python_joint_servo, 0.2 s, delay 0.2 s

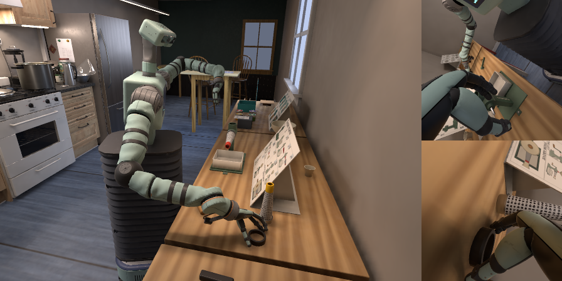R joints -10 51 14 85 84 -34 -77, 420 -600 14, 47 -54 -70, 75 66 0, 80, tips 13 -7 104, 19 85 106, 5 86 105. L joints 93 92 -84 114 -61 73 71, 404 238 272, 22 -9 -97, 39 92 0, 45, tips 13 -10 104, 20 -68 106, 6 -68 105. Torso joints 266. Base. Camera 186 -1186 598, 11 92 -37, 99 -12 2
right.servo_j([-0.173, 0.891, 0.244, 1.492, 1.470, -0.602, -1.349])
right.gripper.move(0.080)
right.move_thumb(0.013, -0.007, 0.104)
right.move_index(0.019, 0.085, 0.106)
right.move_middle(0.005, 0.086, 0.105)
left.servo_j([1.624, 1.599, -1.472, 1.985, -1.069, 1.280, 1.243])
left.gripper.move(0.045)
left.move_thumb(0.013, -0.010, 0.104)
left.move_index(0.020, -0.068, 0.106)
left.move_middle(0.006, -0.068, 0.105)
torso.move(0.266)
base.move(0.000, 0.000, 0.000)

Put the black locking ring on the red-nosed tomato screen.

right.servo_j([-0.172, 0.891, 0.243, 1.491, 1.470, -0.602, -1.350])
right.gripper.move(0.053)
right.move_thumb(0.013, 0.008, 0.105)
right.move_index(0.020, 0.070, 0.105)
right.move_middle(0.005, 0.073, 0.105)
left.servo_j([1.625, 1.598, -1.472, 1.985, -1.069, 1.280, 1.244])
left.move_thumb(0.012, -0.010, 0.104)
left.move_index(0.020, -0.068, 0.105)
